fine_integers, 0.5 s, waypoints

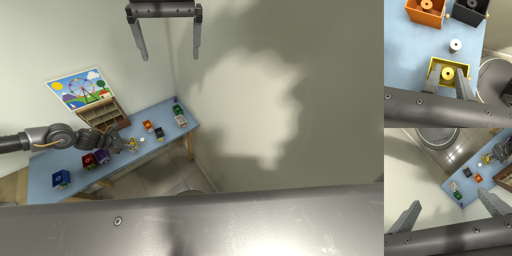R 440 30 513, 0 0 -100, 0 100 0, 110. L 451 309 37, 29 -48 -83, -86 -51 0, 27. Base. Camera 120 -4 670, 55 -3 -84, -6 -100 0
43960,2992,51348,3,-31415,1,11000,45142,30937,3742,24016,-13615,7312,2746,0,0,0

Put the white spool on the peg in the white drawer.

43966,2983,51346,4,-31416,-2,11000,45642,29797,7515,24403,-13944,6373,3046,1,0,1
